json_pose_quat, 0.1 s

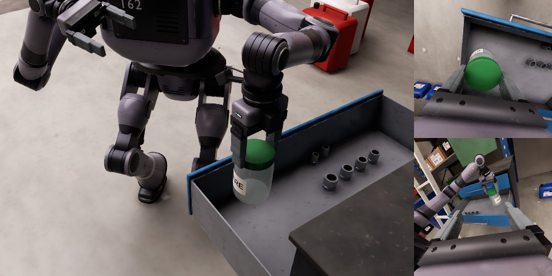R 385 13 395, 31 93 -18, 91 -35 -25, 94. L 540 351 255, 0 1 -100, -73 68 0, 74. Camera 1099 378 742, -75 -17 -64, -22 98 0
{"right": {"position": [0.385, 0.013, 0.395], "rotation": [0.438, -0.674, -0.369, -0.467], "gripper": 0.094}, "left": {"position": [0.540, 0.351, 0.255], "rotation": [0.002, -0.399, 0.917, 0.003], "gripper": 0.074}}

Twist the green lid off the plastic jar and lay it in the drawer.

{"right": {"position": [0.395, 0.065, 0.357], "rotation": [0.382, -0.655, -0.369, -0.537]}, "left": {"position": [0.530, 0.326, 0.271], "rotation": [0.000, -0.255, 0.967, 0.003], "gripper": 0.064}}
